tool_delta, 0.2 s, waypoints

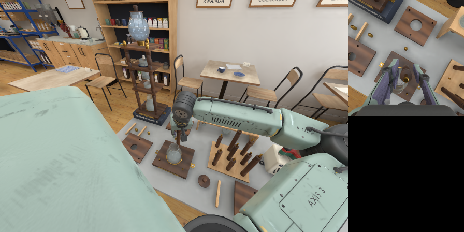R 23 453 384, -5 94 34, 99 0 13, 35. Base. Head 48 42. Camera 615, 0 67 75, 100 0 0

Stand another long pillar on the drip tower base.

R488500486 B500500500 E499500
